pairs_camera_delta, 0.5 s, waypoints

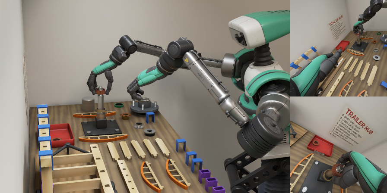R -181 -21 1727, -5 95 30, -100 -4 -3, 37, tips 15 22 124, 21 74 125, 4 73 125, -12 68 122, -28 70 109. L 20 6 1367, 6 84 54, 95 11 -29, 0, tips 64 -96 80, 23 -80 105, 5 -84 111, -13 -78 106, -31 -69 91. Base. Camera 1541, 2 -95 -31

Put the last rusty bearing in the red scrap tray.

R: position x=+0 y=-12 z=-5 rotation rx=+0.0 ry=+0.0 rz=-0.1 grip=-15 thumb thumb_x=+2 thumb_y=+21 thumb_z=-6 index index_x=-1 index_y=-13 index_z=-3 middle middle_x=+1 middle_y=-7 middle_z=-2 ring ring_x=+0 ring_y=+1 ring_z=+0 little little_x=+0 little_y=+0 little_z=+0 | L: position x=+0 y=+0 z=+0 index index_x=+0 index_y=+0 index_z=+0 middle middle_x=+0 middle_y=+0 middle_z=+0 ring ring_x=+0 ring_y=+0 ring_z=+0 | base forward=+0 left=+0 turn_left=+0.0
